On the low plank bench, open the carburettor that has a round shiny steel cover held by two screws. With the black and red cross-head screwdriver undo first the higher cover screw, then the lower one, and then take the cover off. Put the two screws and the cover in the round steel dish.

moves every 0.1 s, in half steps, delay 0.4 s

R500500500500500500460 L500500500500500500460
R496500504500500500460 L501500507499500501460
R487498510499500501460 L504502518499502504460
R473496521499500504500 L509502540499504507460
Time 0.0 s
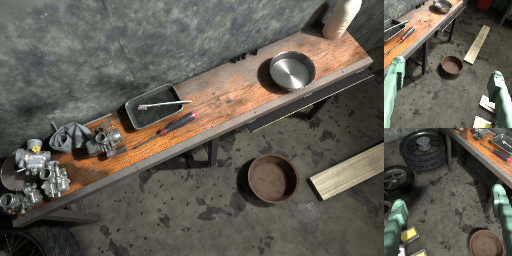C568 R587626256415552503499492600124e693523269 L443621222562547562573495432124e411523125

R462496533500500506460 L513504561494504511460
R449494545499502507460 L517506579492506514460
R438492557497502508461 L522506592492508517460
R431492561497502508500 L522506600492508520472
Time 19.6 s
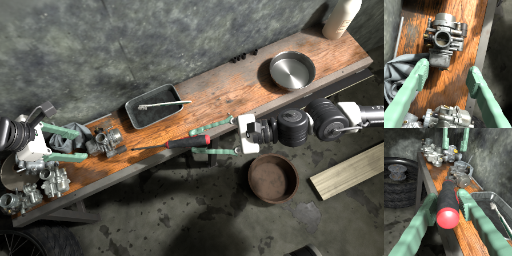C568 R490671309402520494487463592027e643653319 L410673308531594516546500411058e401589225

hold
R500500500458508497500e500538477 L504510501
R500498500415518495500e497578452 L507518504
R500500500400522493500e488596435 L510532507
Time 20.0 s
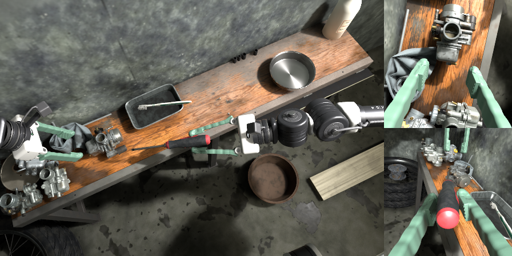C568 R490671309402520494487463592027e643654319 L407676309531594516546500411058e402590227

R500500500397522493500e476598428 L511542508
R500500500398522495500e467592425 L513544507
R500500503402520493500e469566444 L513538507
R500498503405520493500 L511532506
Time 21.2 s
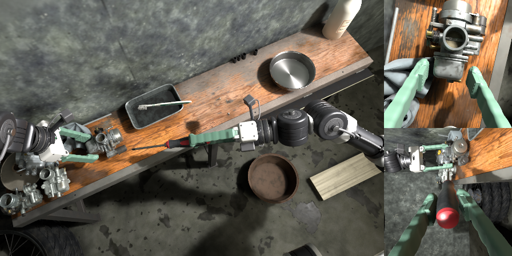C568 R491672309402520494519597512027e634684296 L412692312531594516546500411058e402599229

R500498500405518493500 L500500500501500499490
R500498500405520493500 L500500500500500500490
R500500500434514496500 L500500500500500500490
R500500500473506499500
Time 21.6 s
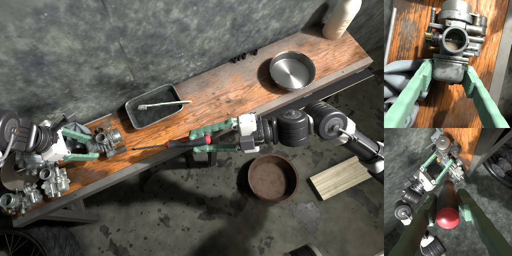C568 R491672310402520495520584449027e630688291 L412693312530594515546499411043e403600230

hold
R499500499500500500500
hold
hold
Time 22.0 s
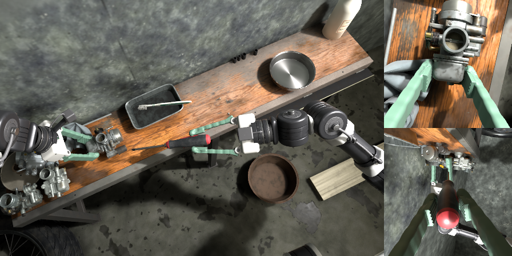C568 R491672310402520494511527404027e627691288 L412693312531594515546499411042e403600230

hold
hold
hold
R500498500 L500498500
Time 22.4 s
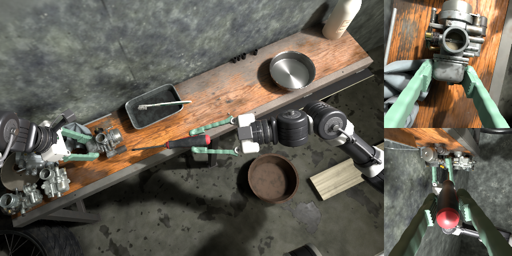C568 R490672309402520494511525404027e626691288 L412693312531594515546499411042e403600230

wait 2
R499494501496502499500 L501498499500502500500
R497490503489504497500 L506498497500506500500
R494484503482506493500 L511498494500510500500
R492478506474508489500 L516498493500514500500
R490474507470508487500 L520498491500516500500
R490472507470508487500 L523498489500518500500
R490472507469510486500 L523500489500518500500
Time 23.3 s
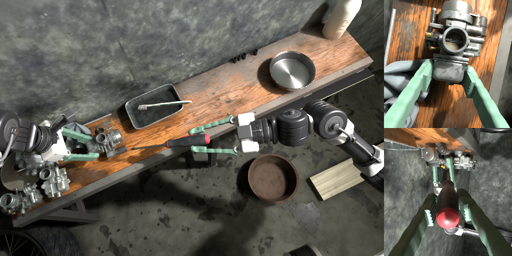C568 R490671310402521495509521403027e626690289 L412693312531594515544499410042e403600230

R490472507467510487500 L520500491500518500500
R490472507467510487500 L514502491499516504500
R490474507467510487500 L510504493499512507500
R489472506469510486500e471452547 L503506494497506511500
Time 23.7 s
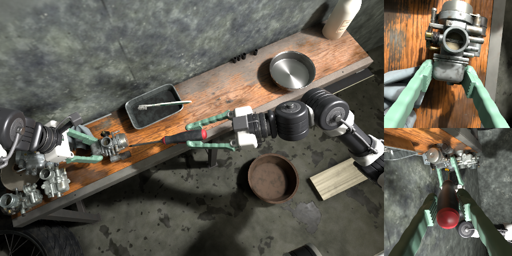C568 R488666311404527496505502400027e620686297 L416693311532594512535500406042e404598231

R489472506469510486500e480442554 L494510494497502514500
R490474507469510486500e488434555 L491514494496502516500
R489474509467510487500e489434551 L487516493494500517500
R487480504467510487500e490438544 L487518493493500518500
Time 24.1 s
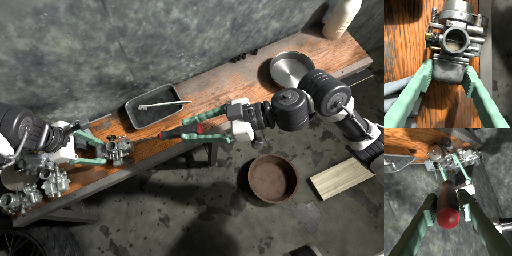C568 R486659313407537495495475403027e612678306 L420693309531595507523500403042e405597233

R487488501467510487500e490444535 L487518493493500518500
R484498499467510487500e490452527 L490518493493500518500
R483508497467510487500e492458523 L489520492493500518500
R482512496469510489500e490464518 L491520494493502518500
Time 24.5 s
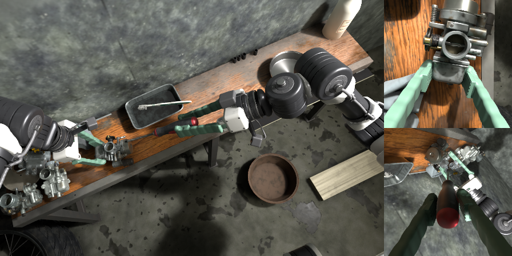C568 R483653314411544493484453413027e608664317 L419694308520598506522501402043e406595234

R483512497470510487500e489468514 L496518496493500516500
R486510497474508489500e486478509 L497516497496500513500
R487508496480506492500 L497516497497500511500
R493506499487504496500 L497514497
